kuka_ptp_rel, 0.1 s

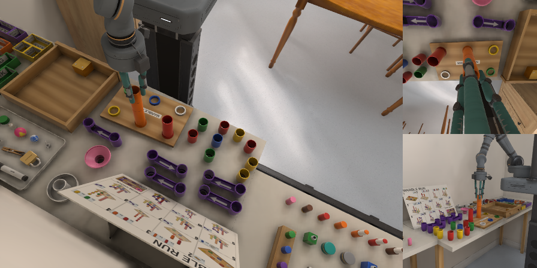R joints 47 -94 29 132 -5 21 1, 361 93 192, 1 1 -100, 64 -77 0, 34. Torso joints 866. Base. Camera 747 394 791, -49 -9 -87, -36 93 11

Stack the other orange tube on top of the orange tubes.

GRIP(28.6)
